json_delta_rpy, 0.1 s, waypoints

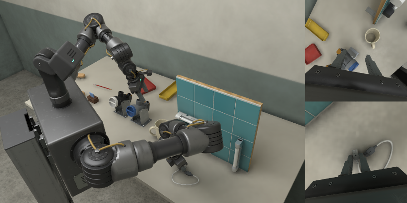R 460 -112 18, 30 0 -95, -2 -100 0, 21. L 473 233 252, 33 -2 -94, -68 -70 -22, 59. Base. Camera -7 -815 1081, 36 71 -61, 86 -51 -9

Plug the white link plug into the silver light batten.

{"right": {"position": {"x": 0.7, "y": -0.5, "z": -1.6}, "rotation": {"roll": -0.2, "pitch": 0.6, "yaw": 0.0}, "grip": 0.00}, "left": {"position": {"x": -0.1, "y": -0.7, "z": 0.3}, "rotation": {"roll": 0.0, "pitch": -0.1, "yaw": -0.3}}, "base": {"forward": -0.1, "left": 0.0, "turn_left": 0.0}}
